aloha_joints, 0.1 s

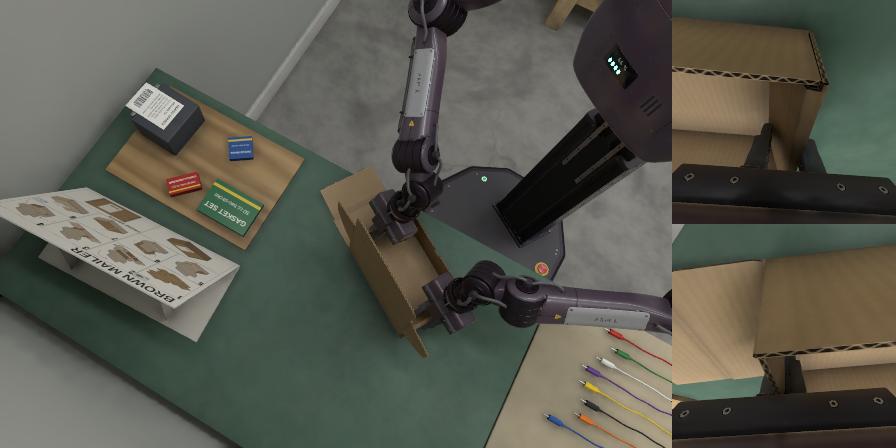R joints 42 26 -81 81 -30 -53 105, 516 -62 818, 47 1 -88, -1 100 0, 2. L joints 15 32 -42 92 -29 -58 76, 508 158 841, 43 1 -90, -3 100 0, 26. Torso joints 860. Base. Camera 776 180 1974, -16 -25 -95, -89 46 3
[0.258, 0.557, -0.736, 1.600, -0.501, -1.020, 1.320, 0.24, 0.727, 0.456, -1.408, 1.408, -0.517, -0.920, 1.838, 0.02, 0.860, 0.000, 0.000, 0.000]

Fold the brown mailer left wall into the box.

[0.252, 0.562, -0.724, 1.583, -0.514, -1.004, 1.318, 0.15, 0.726, 0.453, -1.430, 1.397, -0.489, -0.912, 1.830, 0.00, 0.858, 0.000, 0.000, 0.000]
